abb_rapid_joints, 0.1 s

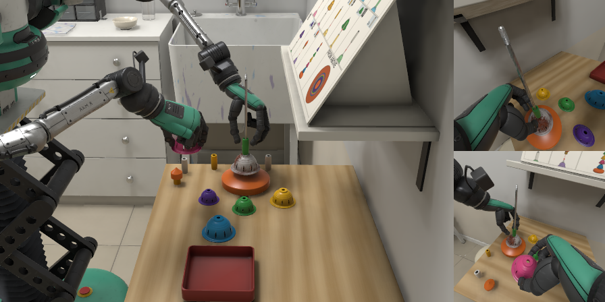R joints 44 57 -54 127 39 -59 74, 459 -86 162, 0 44 -90, 100 -1 0, 31, tips 15 14 124, 15 76 125, 7 45 63, -10 42 56, -22 42 51. L joints 101 30 -121 86 76 -21 61, 588 22 117, -9 -36 -93, -96 27 -1, 26, tips 14 -26 124, 24 -67 125, 6 -67 125, -10 -40 66, -21 -39 60. Torso joints 257. Base. Camera 590 -1102 653, -4 89 -45, 100 4 -1
T_ROB_R: MoveAbsJ [44.1,56.7,-53.8,127.0,39.2,-59.4,74.0], vmax, fine, tool0;
T_ROB_R: g_MoveTo 30.9;
T_ROB_R: Set_thumb [14.6,14.4,124.2];
T_ROB_R: Set_index [14.8,75.7,125.2];
T_ROB_R: Set_middle [6.7,44.9,62.6];
T_ROB_R: Set_ring [-10.4,42.0,56.0];
T_ROB_R: Set_little [-22.0,41.6,50.7];
T_ROB_L: MoveAbsJ [101.3,30.2,-121.3,85.7,75.6,-21.0,61.5], vmax, fine, tool0;
T_ROB_L: g_MoveTo 25.9;
T_ROB_L: Set_thumb [14.4,-26.4,123.8];
T_ROB_L: Set_index [24.1,-67.4,125.2];
T_ROB_L: Set_middle [5.8,-67.2,124.8];
T_ROB_L: Set_ring [-9.9,-40.1,65.8];
T_ROB_L: Set_little [-21.5,-39.0,59.6];
Set_torso [257.1];
Set_base [0.0,0.0,0.0];

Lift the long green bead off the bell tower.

T_ROB_R: MoveAbsJ [36.5,60.1,-55.3,127.1,32.3,-52.2,75.9], vmax, fine, tool0;
T_ROB_R: g_MoveTo 15.8;
T_ROB_R: Set_thumb [15.7,26.1,123.0];
T_ROB_R: Set_index [16.8,63.2,123.3];
T_ROB_R: Set_ring [-10.2,41.9,56.3];
T_ROB_R: Set_little [-21.4,41.2,50.9];
T_ROB_L: MoveAbsJ [100.5,28.5,-120.5,84.7,73.8,-21.6,63.6], vmax, fine, tool0;
T_ROB_L: Set_thumb [14.6,-26.7,123.9];
T_ROB_L: Set_index [24.1,-66.9,125.1];
T_ROB_L: Set_middle [5.7,-66.8,124.7];
T_ROB_L: Set_little [-21.3,-39.1,59.0];
Set_base [0.0,0.1,0.0];
